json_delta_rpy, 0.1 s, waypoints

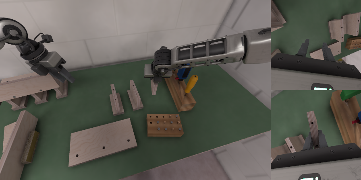R 543 -92 127, 50 -1 -87, -1 -100 0, 17. L 452 284 204, 11 -25 -96, -24 -95 22, 42. Base. Head 0 50. Camera 117 1 537, 64 1 -77, 1 -100 0

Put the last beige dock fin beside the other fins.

{"right": {"position": {"x": 1.0, "y": 1.4, "z": -46.0}, "rotation": {"roll": -0.1, "pitch": 0.0, "yaw": -0.9}, "grip": 0.00}, "left": {"position": {"x": -0.3, "y": 0.4, "z": -0.3}}, "base": {"forward": -0.1, "left": 0.0, "turn_left": 0.0}, "head": {"pan": 1.0, "tilt": -0.1}}
